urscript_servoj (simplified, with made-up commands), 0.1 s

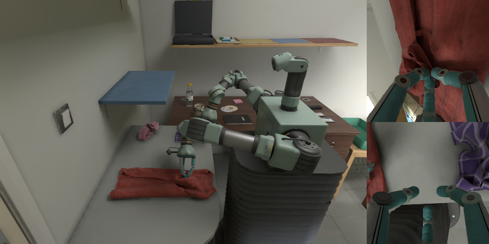R joints 118 77 -118 144 -116 73 3, 358 -259 889, 30 30 -91, -64 -64 -42, 35, tips 0 -26 146, 22 13 146, -22 13 147. L joints 97 -15 -123 75 -125 131 -28, 450 27 816, 0 71 -71, 44 -63 -64, 1, tips 0 15 144, 5 0 147, -5 1 147. Torso joints 265. Base. Camera 407 808 1543, 6 -88 -48, -100 -5 -2
right: servoj([2.0636, 1.3495, -2.0566, 2.5166, -2.0325, 1.2670, 0.0468])
right: rq_move(192)
right: set_thumb([0.000, -0.026, 0.146])
right: set_index([0.022, 0.013, 0.146])
right: set_middle([-0.022, 0.013, 0.147])
left: servoj([1.7004, -0.2533, -2.1381, 1.3090, -2.1868, 2.2906, -0.4944])
left: rq_move(254)
left: set_thumb([0.000, 0.015, 0.144])
left: set_index([0.005, 0.000, 0.147])
left: set_middle([-0.005, 0.001, 0.147])
set_torso([0.265])
set_base([0.000, 0.000, 0.0000])

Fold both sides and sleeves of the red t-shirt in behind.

right: rq_move(191)
right: set_thumb([0.000, -0.026, 0.147])
right: set_index([0.023, 0.013, 0.147])
left: servoj([1.7033, -0.2571, -2.1377, 1.3066, -2.1843, 2.2932, -0.4972])
left: rq_move(212)
left: set_thumb([0.000, -0.001, 0.135])
left: set_index([-0.024, 0.014, 0.123])
left: set_middle([0.023, 0.014, 0.123])
set_base([0.000, 0.000, 0.0001])
